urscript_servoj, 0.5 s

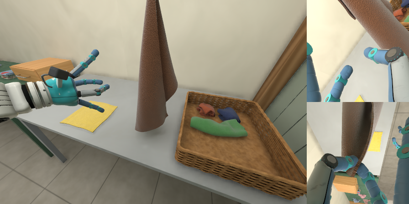R joints 98 17 -46 60 76 -98 -56, 548 26 607, 25 22 -94, -45 89 9, 0, tips 0 -9 121, 83 0 119, 0 3 118, -75 0 122. L joints 12 54 -41 118 -5 -12 143, 466 181 346, 76 -63 -18, -64 -77 -1, 28, tips 0 21 123, 93 0 112, 0 -20 123, -93 0 111. Torso joints 671. Base. Head 3 35. Camera 164 5 501, 81 4 -58, 5 -100 0
servoj([1.7043, 0.2985, -0.8020, 1.0440, 1.3203, -1.7129, -0.9795]) # right
rq_move(255) # right
set_thumb([0.000, -0.009, 0.121]) # right
set_index([0.083, 0.000, 0.119]) # right
set_middle([0.000, 0.003, 0.118]) # right
set_ring([-0.075, 0.000, 0.122]) # right
servoj([0.2148, 0.9370, -0.7091, 2.0597, -0.0840, -0.2155, 2.4888]) # left
rq_move(199) # left
set_thumb([0.000, 0.021, 0.123]) # left
set_index([0.093, 0.000, 0.112]) # left
set_middle([0.000, -0.020, 0.123]) # left
set_ring([-0.093, 0.000, 0.111]) # left
set_torso([0.671])
set_base([0.000, 0.000, 0.0000])
set_head([0.0501, 0.6192])

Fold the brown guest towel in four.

servoj([1.6943, 0.2909, -0.7784, 1.0516, 1.2968, -1.7272, -0.6723]) # right
set_thumb([0.000, 0.010, 0.107]) # right
set_index([0.085, 0.000, 0.117]) # right
set_middle([0.000, -0.018, 0.099]) # right
set_ring([-0.076, 0.000, 0.122]) # right
servoj([0.1753, 0.7953, -0.6763, 2.0534, -0.1566, -0.2863, 2.4468]) # left
rq_move(198) # left
set_index([0.096, 0.000, 0.108]) # left
set_middle([0.000, -0.021, 0.123]) # left
set_ring([-0.096, 0.000, 0.109]) # left
